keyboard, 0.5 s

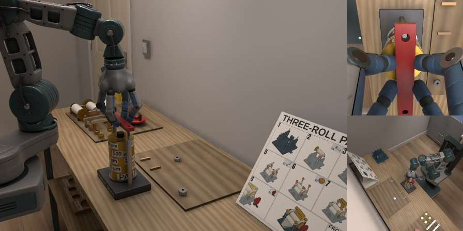R -160 340 944, 4 100 2, 97 -4 -25, 33, tips 0 -26 157, 26 0 157, 0 26 157, -26 0 156. Base. Camera 562, 0 33 94, 100 -1 0

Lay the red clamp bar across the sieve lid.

> f8 x15 index -1 -1 0 middle 1 0 0 ring 0 -1 1
